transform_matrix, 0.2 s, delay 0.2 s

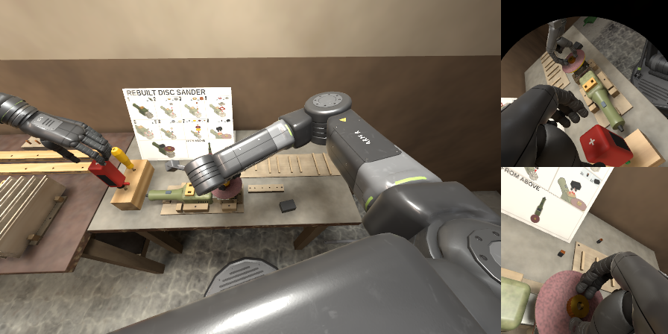R 389 -34 128, 0 0 -100, 85 -53 0, 31, tips 13 23 124, 23 69 125, 6 69 125, -10 43 56, -22 42 51. L 494 319 251, 0 0 -100, 35 94 0, 62, tips 15 -8 124, 21 -85 125, 4 -86 125, -12 -86 122, -28 -88 109. Base. Head -17 53. Camera 66 -20 640, 56 -18 -81, -30 -95 0
right matrix: 0.533 0.846 -0.003 0.389 0.846 -0.533 0.002 -0.034 0.000 -0.004 -1.000 0.128; gripper: 0.031; thumb: 0.013 0.023 0.124; index: 0.023 0.069 0.125; middle: 0.006 0.069 0.125; ring: -0.010 0.043 0.056; little: -0.022 0.042 0.051
left matrix: -0.937 0.348 0.003 0.494 0.348 0.937 -0.002 0.319 -0.004 -0.001 -1.000 0.251; gripper: 0.062; thumb: 0.015 -0.008 0.124; index: 0.021 -0.085 0.125; middle: 0.004 -0.086 0.125; ring: -0.012 -0.086 0.122; little: -0.028 -0.088 0.109
base: 0.000 0.000 0.000
head: -0.304 0.933

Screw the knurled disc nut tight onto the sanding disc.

right matrix: 0.048 0.999 -0.005 0.390 0.999 -0.048 -0.002 -0.034 -0.003 -0.005 -1.000 0.128; thumb: 0.014 0.023 0.124; index: 0.023 0.070 0.125; middle: 0.006 0.070 0.125; ring: -0.010 0.041 0.064; little: -0.022 0.040 0.057
left matrix: -0.937 0.348 0.003 0.494 0.348 0.937 -0.001 0.319 -0.003 0.000 -1.000 0.251; thumb: 0.016 -0.008 0.124; index: 0.021 -0.086 0.125; little: -0.028 -0.087 0.109
